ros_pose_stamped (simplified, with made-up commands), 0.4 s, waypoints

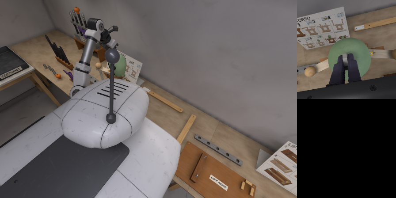R 584 448 519, 44 0 -90, 0 -100 0, 8. Base. Camera 54 -181 1050, 51 33 -79, 59 -81 5
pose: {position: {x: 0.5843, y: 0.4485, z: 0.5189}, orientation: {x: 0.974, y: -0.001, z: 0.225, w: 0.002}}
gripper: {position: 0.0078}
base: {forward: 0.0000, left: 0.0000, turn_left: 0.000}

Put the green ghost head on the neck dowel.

pose: {position: {x: 0.5844, y: 0.4486, z: 0.5146}, orientation: {x: 0.975, y: -0.001, z: 0.224, w: 0.002}}
gripper: {position: 0.0000}
